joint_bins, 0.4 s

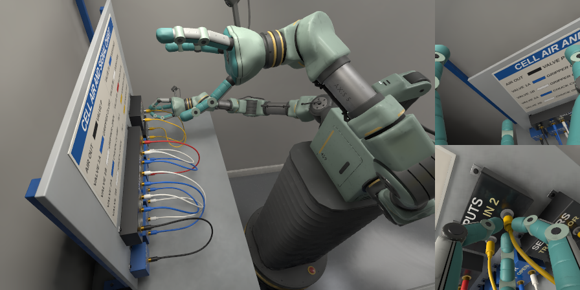R joints 44 46 -24 83 38 -34 -148, 746 -442 1063, 99 0 -11, -11 1 -99, 13, tips 0 -15 145, 13 7 145, -12 7 145. L joints 139 11 -95 67 -138 81 -51, 655 40 1535, 98 0 -17, 0 -100 0, 142, tips 0 82 147, 71 -41 147, -71 -41 147. Torso joints 361. Base. Camera 675 392 1732, -20 -64 -74, -97 21 8

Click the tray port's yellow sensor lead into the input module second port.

127 130 127 130 130 126 129 33 128 128 129 130 128 128 127 128 128 128 128 128 128 128 128 128 255 128 128 128 128 128 128 128 128 128 128 128 128 128
